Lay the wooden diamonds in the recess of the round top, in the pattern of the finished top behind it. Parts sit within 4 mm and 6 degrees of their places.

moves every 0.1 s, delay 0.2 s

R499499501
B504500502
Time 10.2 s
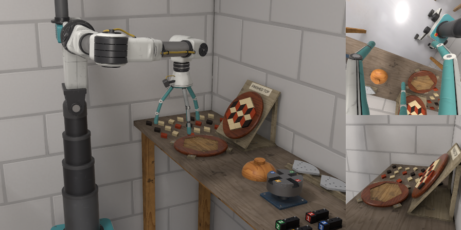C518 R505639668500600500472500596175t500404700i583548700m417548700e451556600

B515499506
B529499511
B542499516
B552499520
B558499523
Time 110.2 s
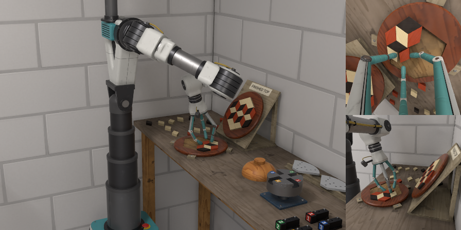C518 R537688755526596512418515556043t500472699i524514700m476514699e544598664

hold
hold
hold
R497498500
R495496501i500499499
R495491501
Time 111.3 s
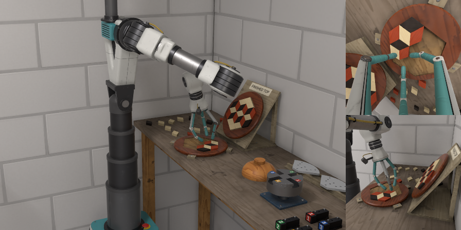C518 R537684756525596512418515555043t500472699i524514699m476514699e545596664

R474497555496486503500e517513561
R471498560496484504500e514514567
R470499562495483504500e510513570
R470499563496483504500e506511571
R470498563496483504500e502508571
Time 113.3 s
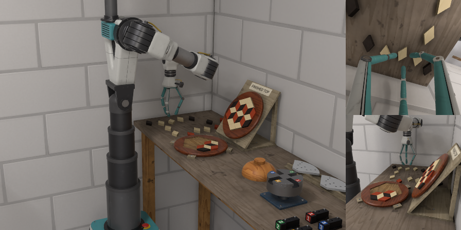C518 R495684842500600499403500475043t500472699i524514699m476514699e533604761

R499502500
hold
hold
hold
hold
hold
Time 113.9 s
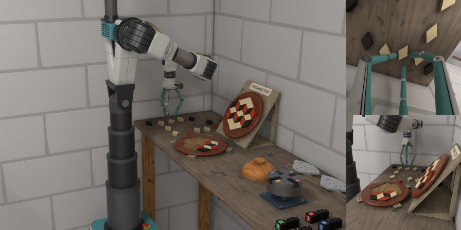C518 R494685843500600500403500474043t500472699i524514699m476514699e531605762

hold
R499500499
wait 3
R499509501
R499518502
R499521502
R499518501
R499511500
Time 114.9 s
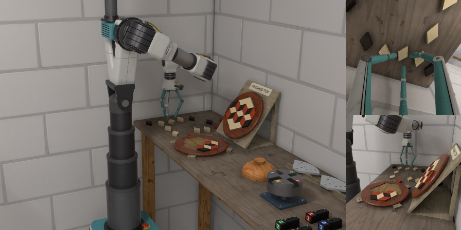C518 R494688843500600500403500474043t500472699i524514699m476514699e531606762

hold
hold
hold
hold
Rt500504500i497498500m504498500
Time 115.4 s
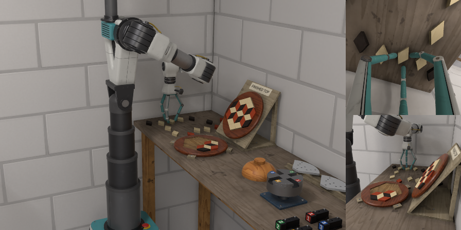C518 R494693843500600500403500474043t500472699i524514699m476514699e530608762

hold
Rt500504500i497498500m504498500
Rm502498500
Rt500504499i495497499m504497499
hold
R499496501t500504499i495497499m504498499
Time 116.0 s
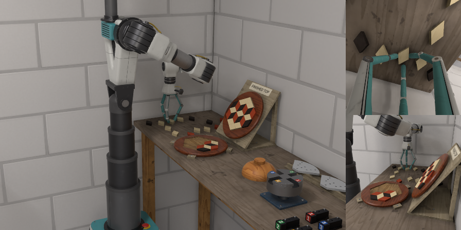C518 R494693843500600500403500474034t500476699i521512699m481511699e530608762

R499489501i496496499
R499481499
R500474496i497495499
R503474485500499500500
R507479467500498500500
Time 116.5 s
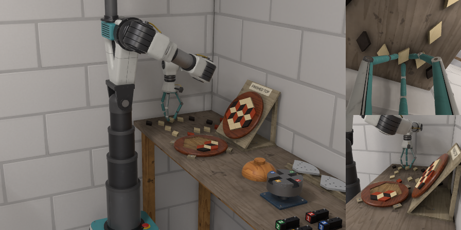C518 R494689843500600500403500474029t500477699i519513699m485509698e530607762

R510487451500498500500
R513493441500497500500
R514496436499497500500
R514498435499497500500
R514498434499497500500
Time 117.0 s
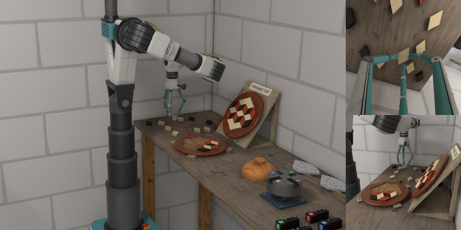C518 R498683828500600501404500472029t500477699i520512699m485509698e540605751

R514498435499496500500
R514498435499496500500
R513498435499496500500
R513498435499497500500
R513498435499497500500e511487434
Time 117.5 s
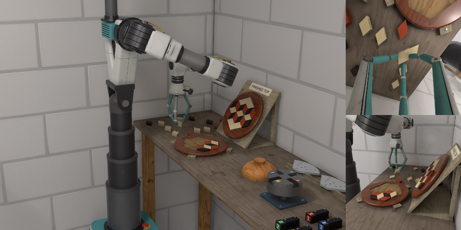C518 R505682801500600501406501467029t500477699i520512699m485509698e550604728

R514498435499497500500e508485432
R514498436499497500500e504484431
R514499436499497500500e500483428
R513498435499496500500t500504500i497494499e495481426
R513498436e490479425
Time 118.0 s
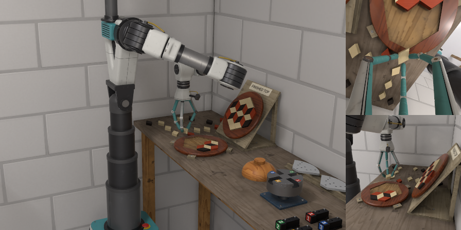C518 R511682775500600500407501463029t500477699i520512699m485509698e554599701

R512498438499497500500e486478426
R511499444499497500500t500503499i497496499
R510500453499497500500t500502499i498497499m499501500
R507502465t500501499i498498499m498501500
R504505479i499498500m497501501
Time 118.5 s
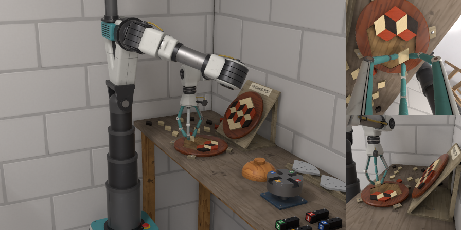C518 R517682750500600500409500459030t500477700i521512699m485509698e551592672

R501506490t500503499i496497499m500499500
R500505497i495496499m502499500
R499503499t500504499
hold
hold
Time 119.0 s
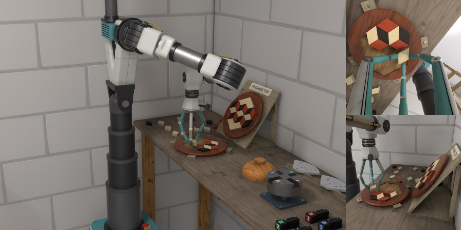C518 R519684742500600500409500458030t500477699i520512699m484509698e547589662

Ri496495499
hold
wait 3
R499499501t500503500i498495499
Rm499500500
Ri498496499
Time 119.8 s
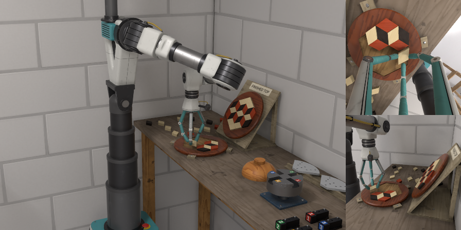C518 R519684742500600500409500458029t500477699i520512700m485509698e547589662

Rt500502500i498497499
Ri498498499m498501500
R498499501i499498499
Rt500502499i499499499
R498501501501500500500m499501501
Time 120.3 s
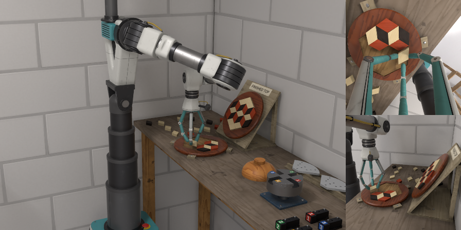C518 R519684742500600500409500458031t500476700i520512700m484509698e547589662

R499503502501501501500t500502499i497497499m501500500
R499506502t500503500i495496499m503499500
R499507502t500504499m503498499
R499507501i495496499
R500506500i497496499
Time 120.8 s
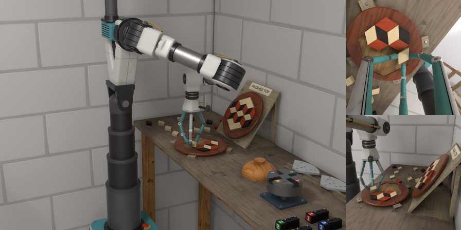C518 R518686743499600500409499458030t500477700i520512699m484509699e546590662

R500505499t500502499i498496499m499501500
R500506499t500501500m498501501
R500505499i499496499
Rt500504500i496495499m501499500
R499501499t500505499m502499499
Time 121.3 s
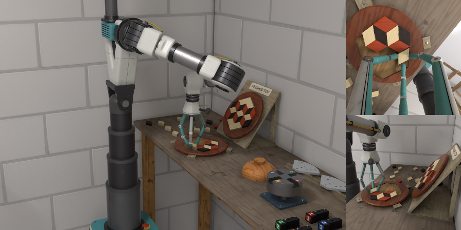C518 R519689743499600500409499458031t500477699i520512699m484509699e546591662

Rt500504499
Rt500503499i497496499m500501500
Rt500502499i498497499m498501500
Ri499498500m498501501
Rt500502500m498501501
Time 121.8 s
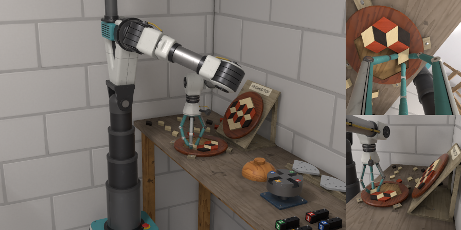C518 R519689742499600500409499458030t500477699i520512699m485509698e546591661

Rm500500501
Rt500501500i500499500m501500500
Rt500500499i501500500m501500499
Rt500499500i501501500m499500499
Rt500498500i502501500m498501500
Rt500497500i503502500m497502500
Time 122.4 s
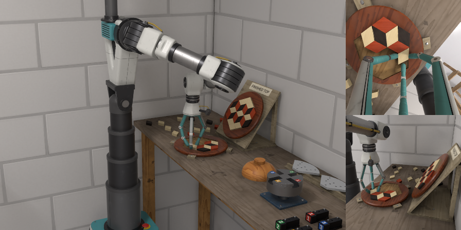C518 R519689742499600500409499458031t500476700i520512699m484510699e546591661

Rt500497500i504502500m497502500
Rt500499500i504502500
R499498501
R499494501
R499489501
